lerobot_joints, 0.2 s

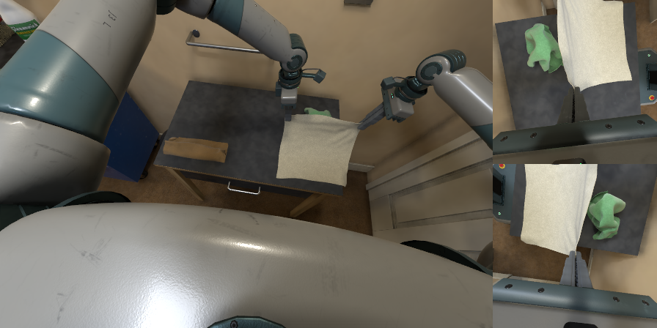R joints 53 55 -56 98 77 -88 -54, 596 -364 902, 3 17 -99, 100 0 3, 2. L joints 100 2 -126 87 107 -46 -15, 598 -84 897, 1 -17 -99, -100 0 -1, 2. Torso joints 769. Base. Camera 116 7 1471, 41 7 -91, 15 -99 0
{"right_j1.pos": 53.4, "right_j2.pos": 55.5, "right_j3.pos": -56.0, "right_j4.pos": 98.3, "right_j5.pos": 77.4, "right_j6.pos": -88.3, "right_j7.pos": -53.9, "right_grip.pos": 2, "left_j1.pos": 100.0, "left_j2.pos": 2.1, "left_j3.pos": -126.4, "left_j4.pos": 86.7, "left_j5.pos": 106.7, "left_j6.pos": -45.7, "left_j7.pos": -14.6, "left_grip.pos": 2, "t1.pos": 769.0, "forward.pos": 0.0, "left.pos": 0.0, "turn_left.pos": 0.0}

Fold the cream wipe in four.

{"right_j1.pos": 52.0, "right_j2.pos": 57.7, "right_j3.pos": -55.4, "right_j4.pos": 102.4, "right_j5.pos": 77.2, "right_j6.pos": -86.7, "right_j7.pos": -52.2, "right_grip.pos": 4, "left_j1.pos": 101.8, "left_j2.pos": 2.0, "left_j3.pos": -127.3, "left_j4.pos": 91.1, "left_j5.pos": 103.2, "left_j6.pos": -44.0, "left_j7.pos": -9.0, "left_grip.pos": 0, "t1.pos": 768.0, "forward.pos": -0.2, "left.pos": 0.0, "turn_left.pos": 0.0}
